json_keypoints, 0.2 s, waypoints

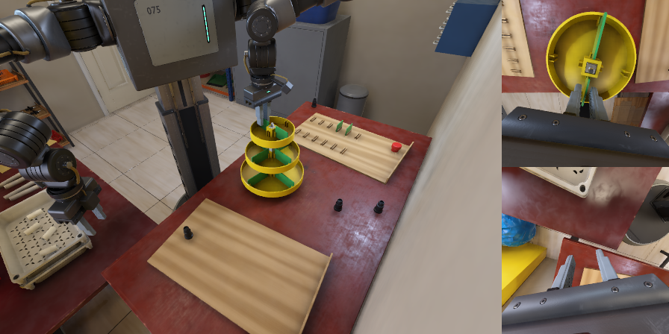R 385 -405 140, 0 0 -100, -81 59 0, 40. L 339 148 239, 0 0 -100, 15 -99 0, 16. Base. Camera 938 -217 679, -65 34 -68, 50 87 -5
{"right": {"points": [384.0, -405.3, 260.2, 408.8, -422.7, 140.2, 360.3, -387.6, 140.1]}, "left": {"points": [338.8, 147.5, 359.0, 341.3, 130.1, 238.9, 335.8, 165.4, 239.0]}, "base": [0.0, 0.0, 0.000]}

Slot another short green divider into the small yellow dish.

{"right": {"points": [383.8, -405.0, 260.3, 408.7, -422.6, 140.4, 360.2, -387.5, 140.1]}, "left": {"points": [339.2, 149.5, 375.8, 341.8, 132.1, 255.8, 336.0, 167.4, 255.9]}, "base": [-0.1, 0.1, 0.000]}
